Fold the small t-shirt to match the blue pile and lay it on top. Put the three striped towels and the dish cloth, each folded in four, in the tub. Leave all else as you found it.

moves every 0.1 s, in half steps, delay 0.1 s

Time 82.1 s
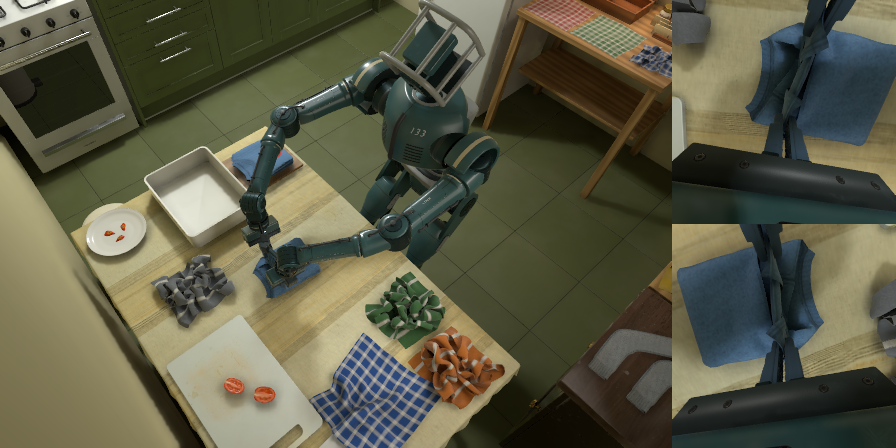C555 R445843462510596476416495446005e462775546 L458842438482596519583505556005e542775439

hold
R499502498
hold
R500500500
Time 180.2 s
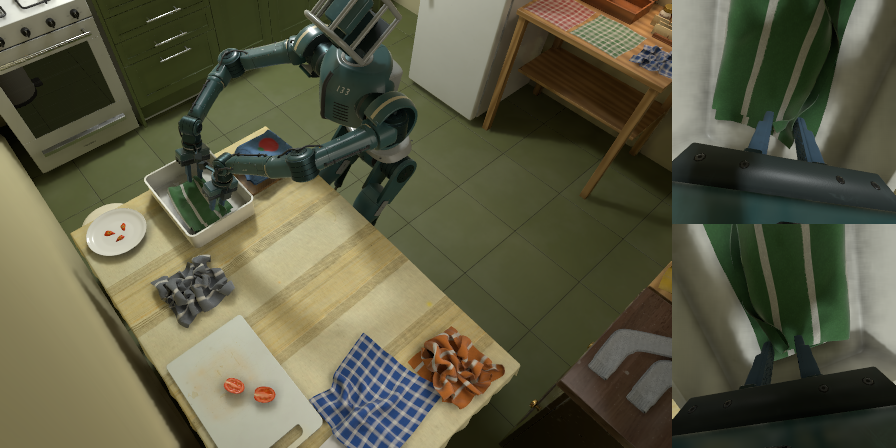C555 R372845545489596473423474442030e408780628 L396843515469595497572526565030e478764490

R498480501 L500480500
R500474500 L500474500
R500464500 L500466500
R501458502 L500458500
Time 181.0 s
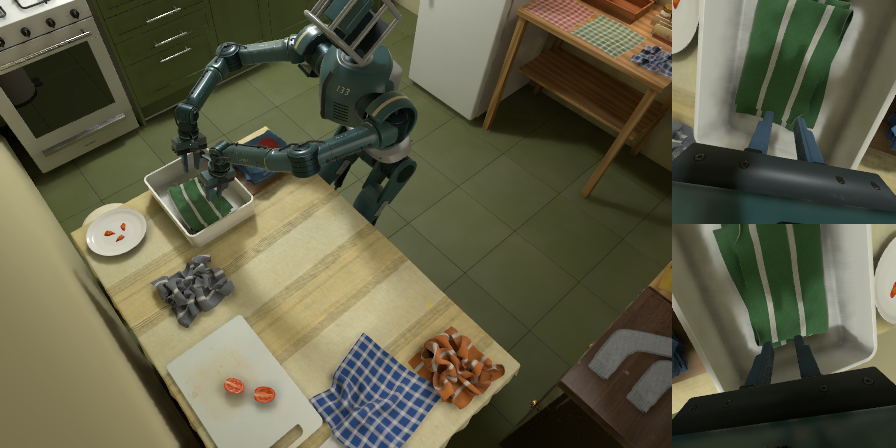C555 R372829545488596473423474442030e407774629 L396828515469595497572526564030e480755488

R500428500 L499428498
R500444500 L500444500
R500466500 L498466501
hold
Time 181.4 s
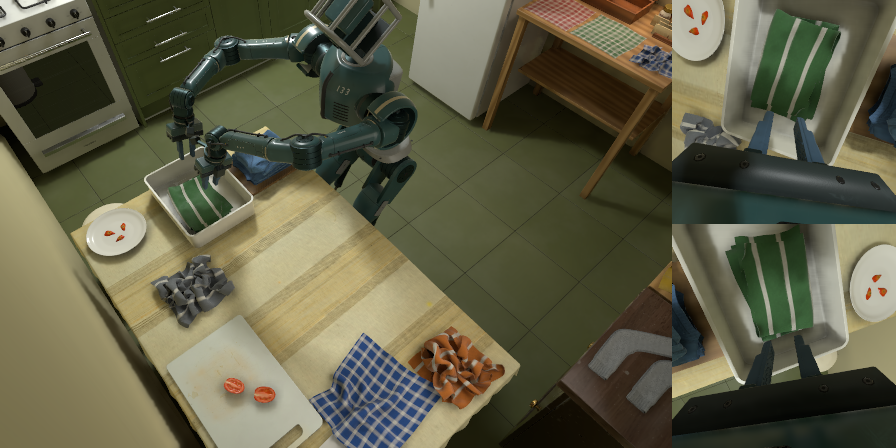C555 R372815545488596473423474442030e406768630 L396814515469595497572526564030e481748487

L500498500
L500500500
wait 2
B500501500
B500504501
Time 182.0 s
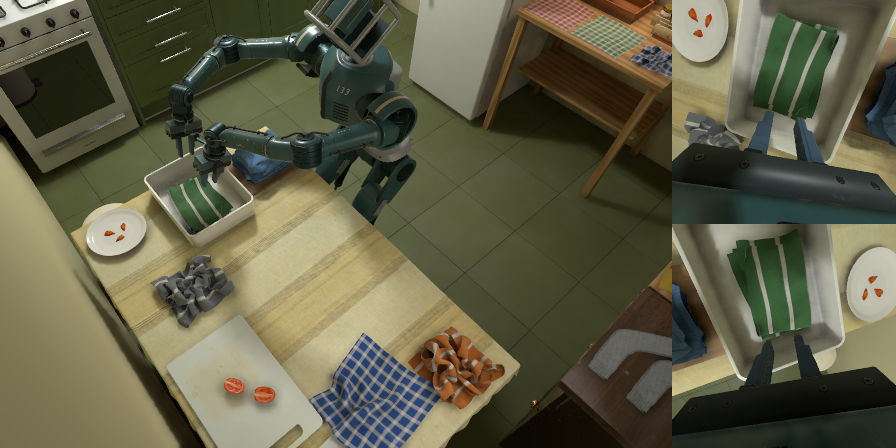C555 R372812545489596473423474442030e406767629 L396811515469595497572526564030e482747487

B499509503
B499515505
R502498499501500502500 B499520507
B499525509
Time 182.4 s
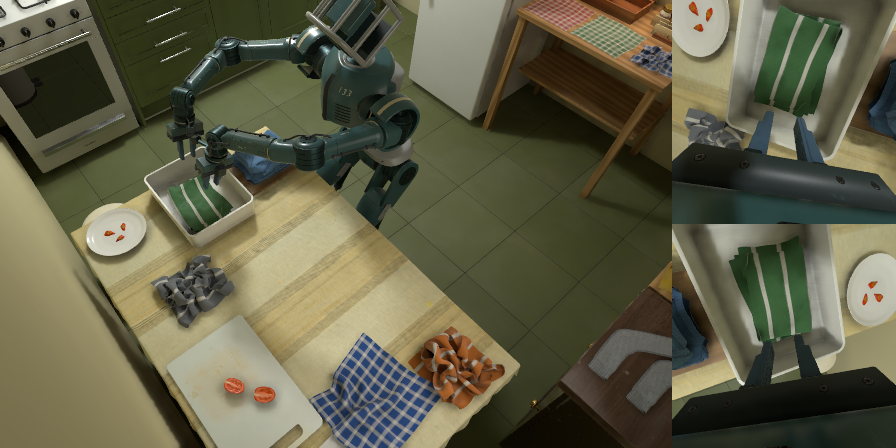C555 R375812541489596473423474442030e408767626 L399811512469595496572526565030e484747484

B499529510
B498533511
B498535512
B498536513
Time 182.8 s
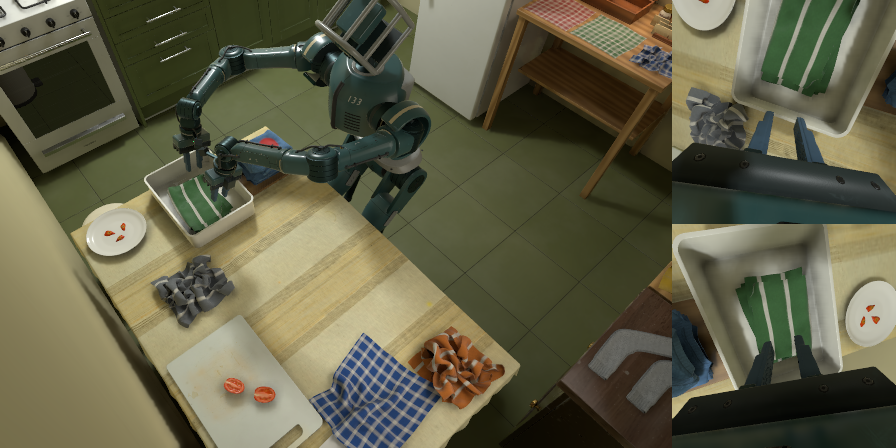C555 R383812527489596473425474439030e414767612 L408811498469595495570526567030e494747473

B498537513
B498536512
R500500500 B498535512
B498532511
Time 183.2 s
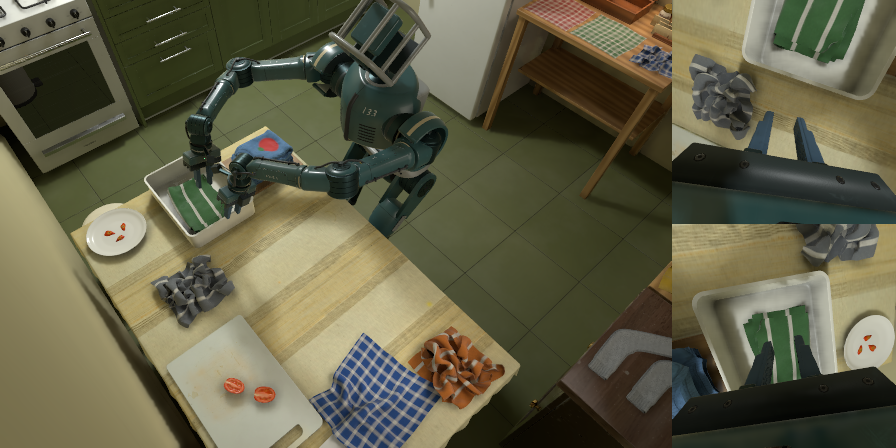C555 R395812509490596473427474436030e422767596 L421811481469595494567526569030e508747459

B498530511
B499525509
B499521507
B499516505
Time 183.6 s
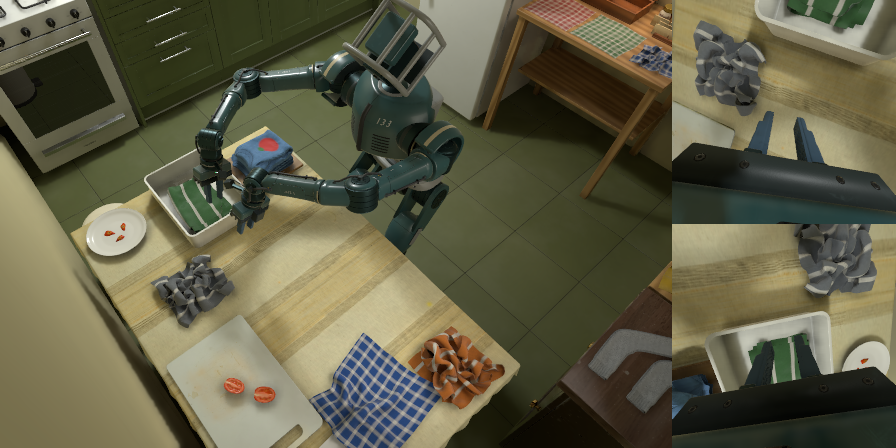C555 R405812494491596472429474434030e429767582 L432811467469595493565526572030e519747449

B499511504
hold
hold
hold
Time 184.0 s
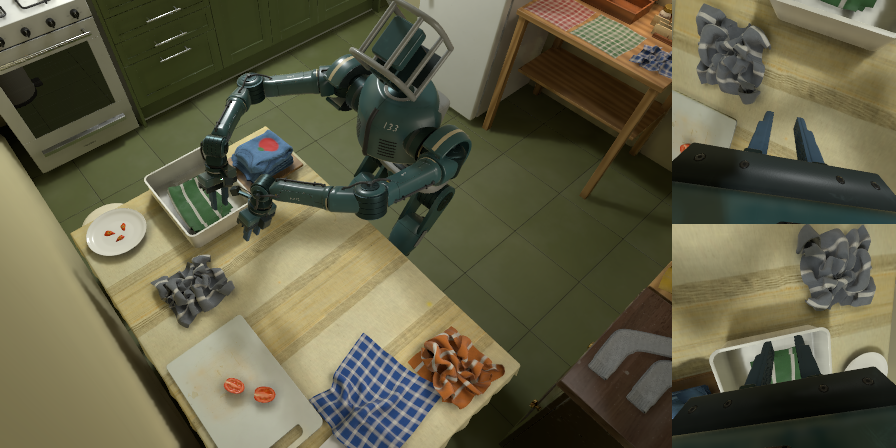C555 R409812489491596472430474433030e432767577 L436811462469595493564526572030e524747444

hold
hold
hold
hold
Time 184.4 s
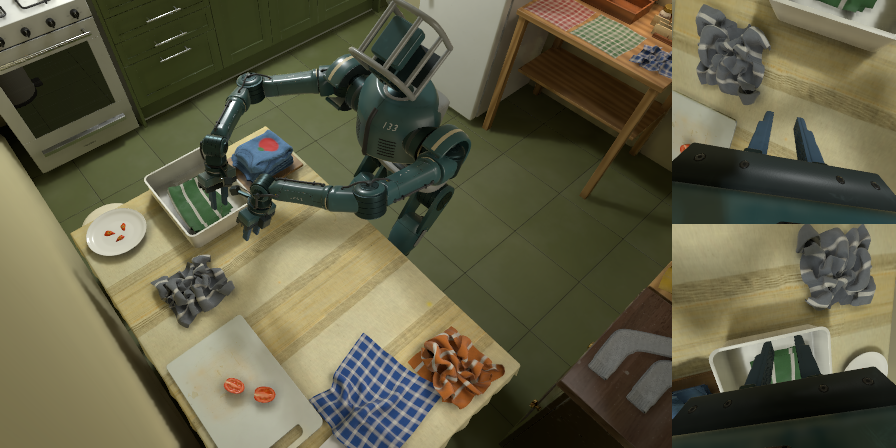C555 R408812489491596472430474433030e432767577 L436811462469595493564526572030e524747445

R498508486498502504520 L494510484495502504520
R497514471495506509500 L489520468492502509500
R495522460493508514500 L483530452489502512500
R494526453491508518500 L480534444486504514500
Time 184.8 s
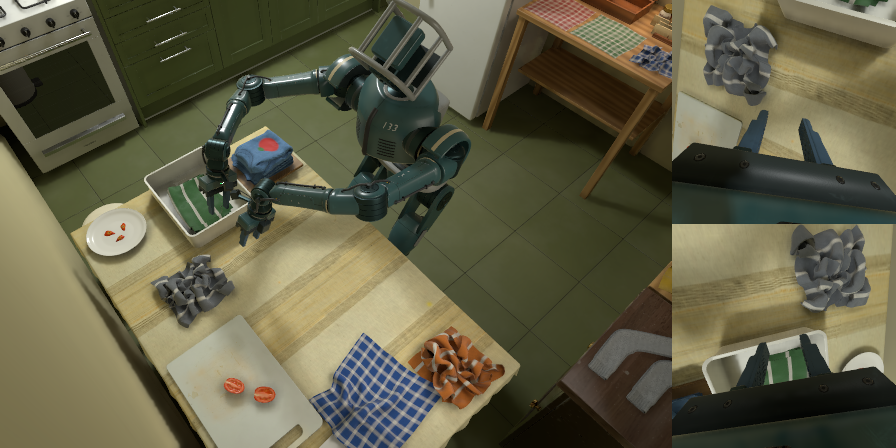C555 R408814485486594470430470436048e432768575 L434814458465593490563531571048e524748444

R493528448491510518500 L477538438484504516500
R493528448491510518500 L477536438484504518500
R493524454493508516500 L481532446486504514500e503514495
R494520461493508514500 L483526454487504513500e500512497
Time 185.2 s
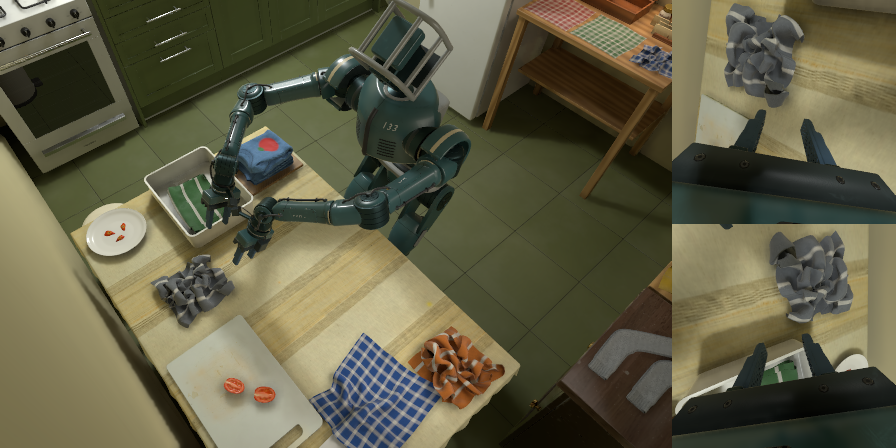C555 R407820475472590466430457443050e434771568 L429821445454587481561546565050e525753441

R496516470493506511500 L486520467491502510500
R499512480496504508500 L491516476494500508500
R499506490
L499502496
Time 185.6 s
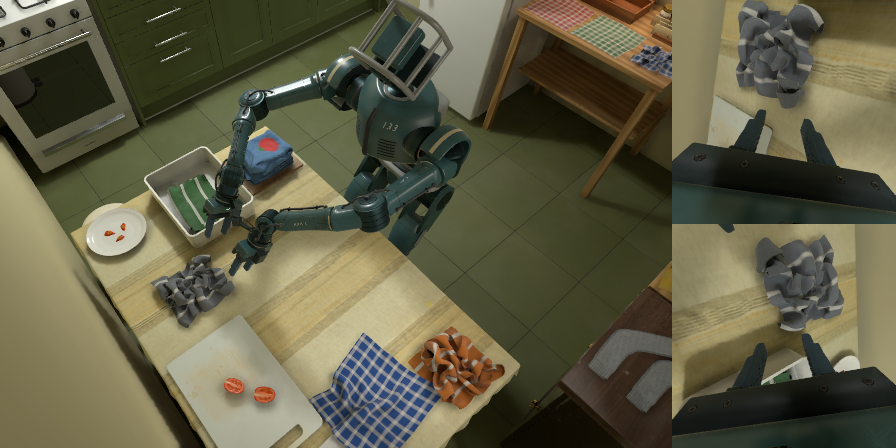C555 R406823469465586464431450447050e435773563 L426825439448582476558554561050e525756441

hold
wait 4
R498500501
hold
hold
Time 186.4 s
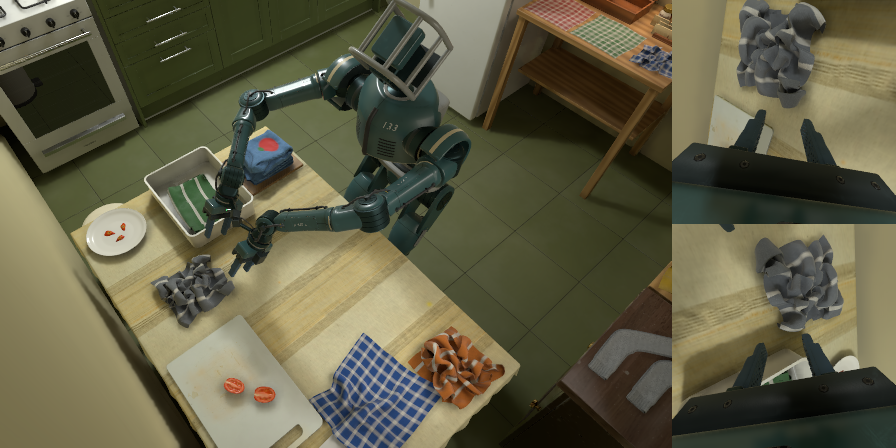C555 R406823469465586464432450447050e435773563 L426825439448582476558554561050e525756441

hold
L497510500502500499494
L493524501502498499500
L490536501503496497494
L488540502502494496494
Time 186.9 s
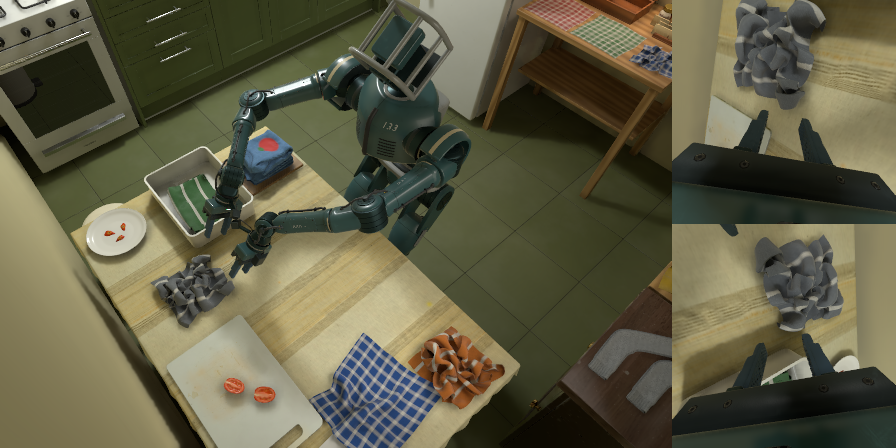C555 R406823469465586464431450447050e435773563 L425829439449583476558553562040e524758442

L486542499502494496494
L483544498503496497500
L482542494502496499500
L482540494502498499500
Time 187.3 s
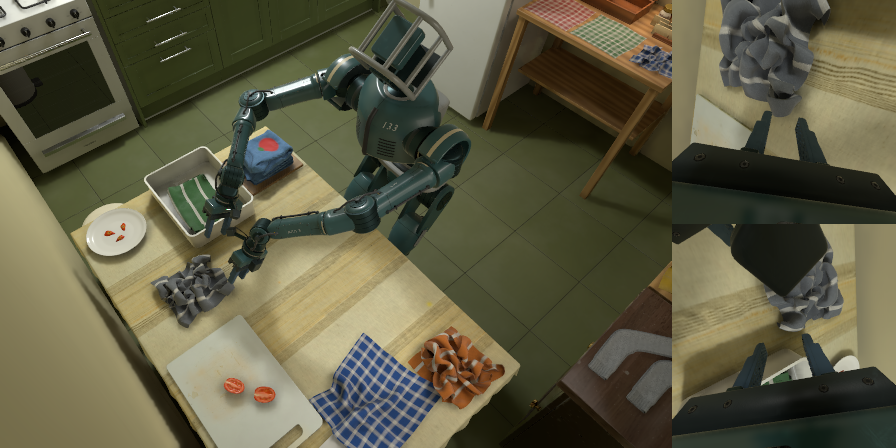C555 R406823469465586464431450447050e435773563 L422838438452585476557550565034e520766447

L484534493
L485528492
L486520493
L491514495
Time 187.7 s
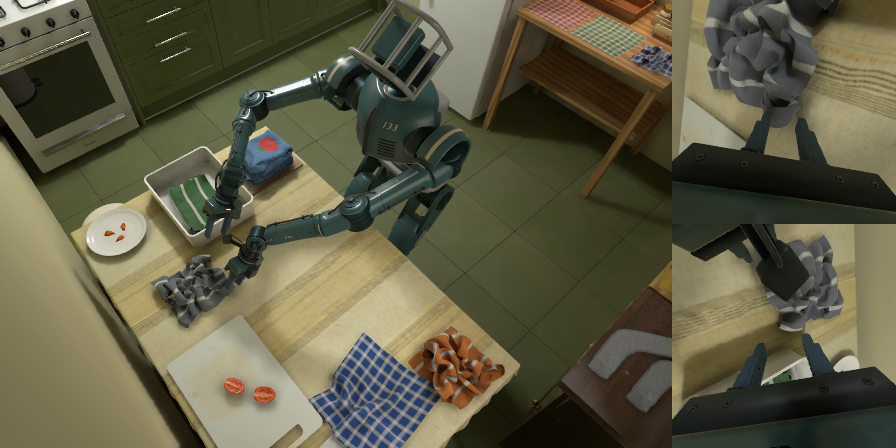C555 R406823469465586464432450447050e435773563 L419845436453585477557549566034e516775455

hold
L497502500
hold
hold
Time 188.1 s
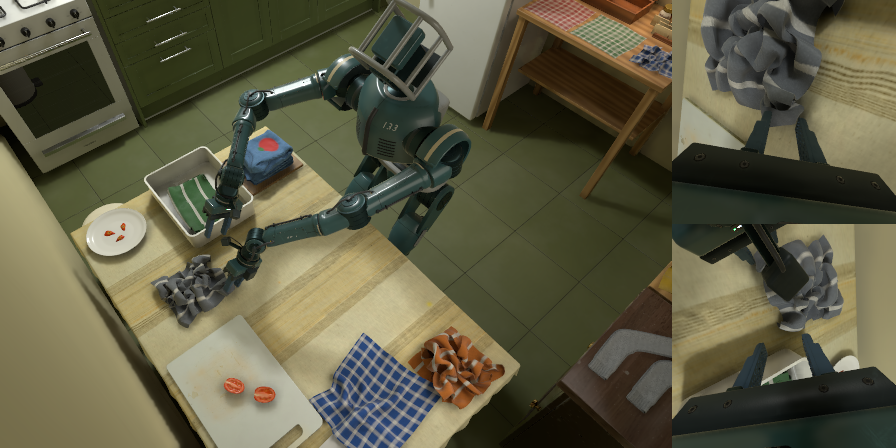C555 R406823469465586464432450447050e435773563 L418846436453585476557550566034e515777458

hold
L503504503500500500494
L505510506
L506512508500500500494
L508512506500500500494
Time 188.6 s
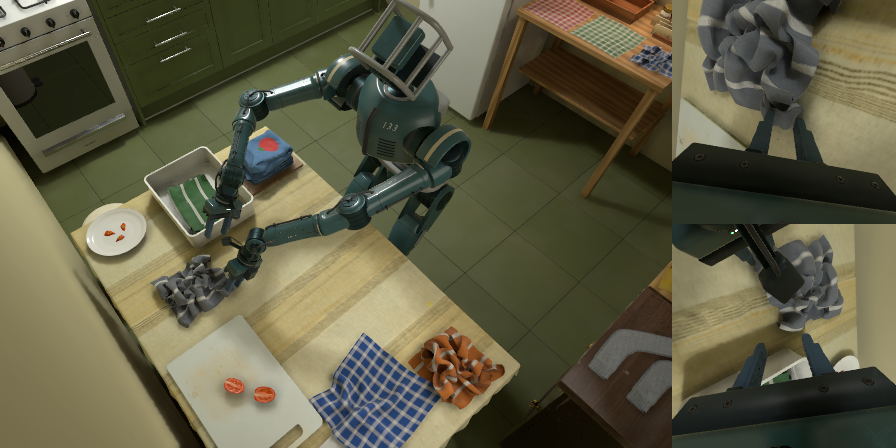C555 R406823469465586464432450447050e435773563 L418847437453585476557550566028e515778458

L506510508500500500494
L506512508500500500494
L504510505502500499494
L503510503502500499495
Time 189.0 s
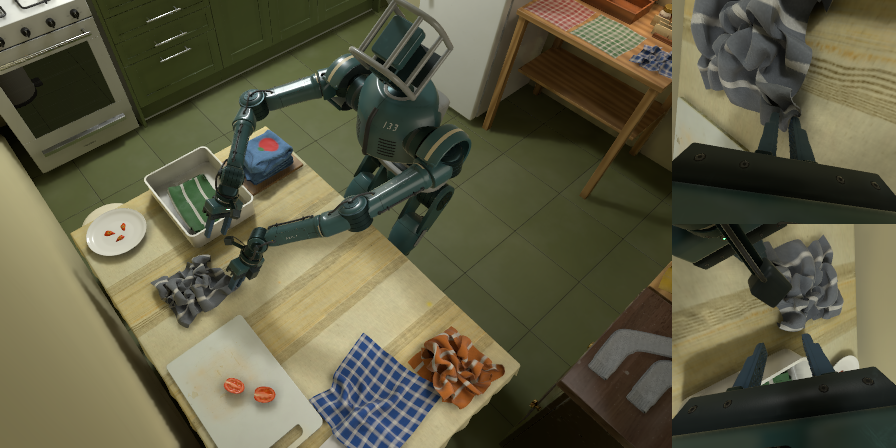C555 R406823469465586464432450447050e435773563 L419848438453585476556550566015e516777456

L501508502502500499496
hold
L499504498500500500497
hold
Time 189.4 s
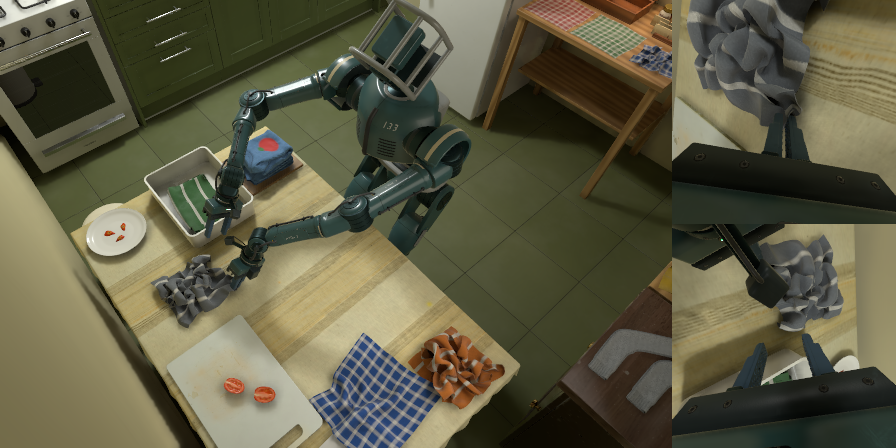C555 R406823469465586464432450447050e435773563 L419849438453585476557550566006e516777456

L503508503
hold
L504504505500500497500
L506492508500496497504
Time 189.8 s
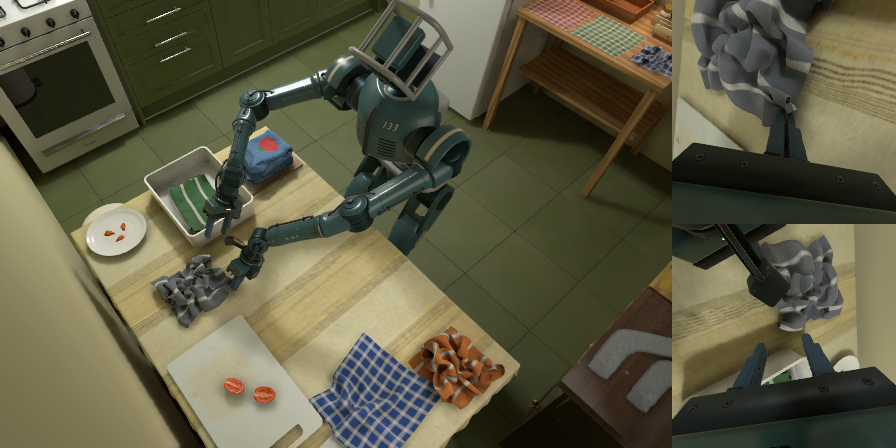C555 R406823469465586464432450447050e435773563 L419848438452584476556551566003e516777456

L515480508502492499500e505466478
L531472503503490497500
L549474493503486497500
L558480483505486496500
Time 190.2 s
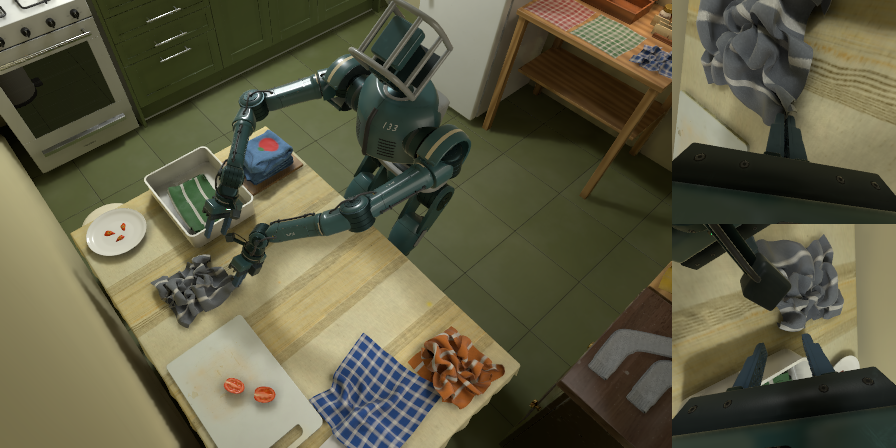C555 R406823469465587464431450447050e435773563 L421846439454585475554550568003e518771451

L558488475505488496500
L555494472503490497500
L558498473503490497500e536472459
L559498474503490497500
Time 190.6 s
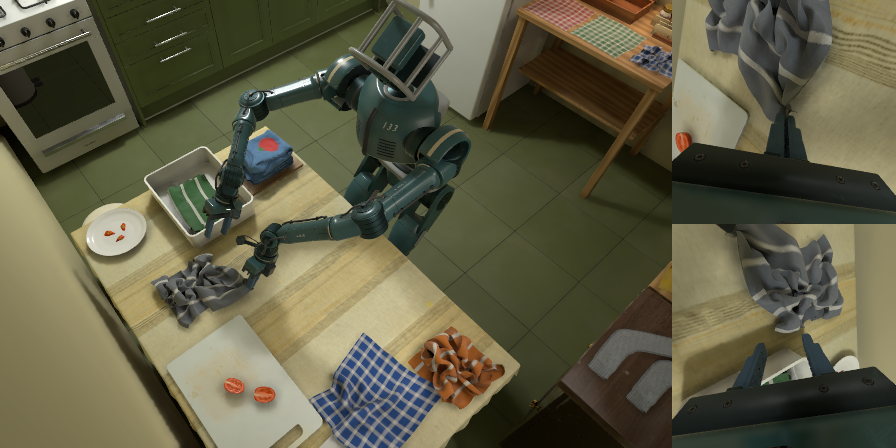C555 R406823469465586464432450447050e435773563 L435842435458587473548546574003e526764440

L560500476505490496500
L560502479505492496500
L559502480505492496500
L554504484503492497500
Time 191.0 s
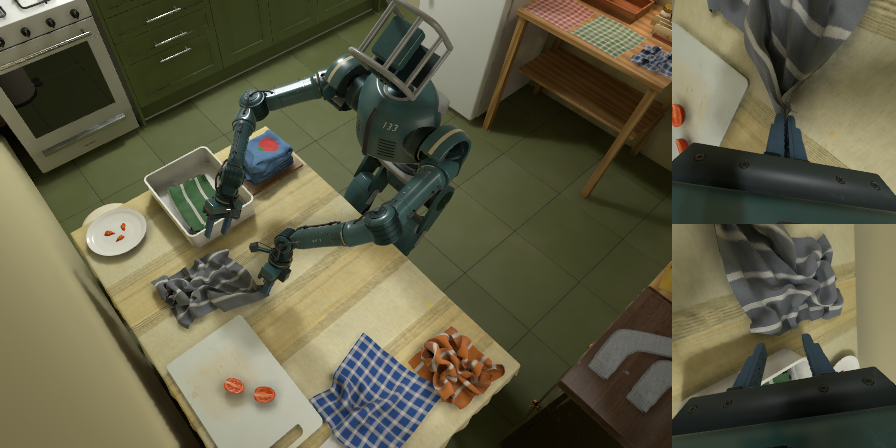C555 R406823469465586464432450447050e435773563 L445842430462588472544544578003e534759433

L545506486503492497500
L532506489e521488488
L522504492502496499500
hold
